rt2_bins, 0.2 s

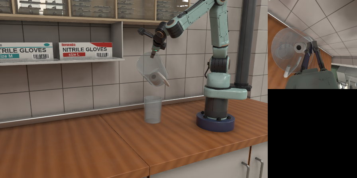R 46 -294 331, -77 -39 -50, -58 9 81, 2. Camera 1048 -28 386, -92 -33 -21, -34 94 0

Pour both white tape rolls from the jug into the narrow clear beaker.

0 128 128 128 128 128 128 255
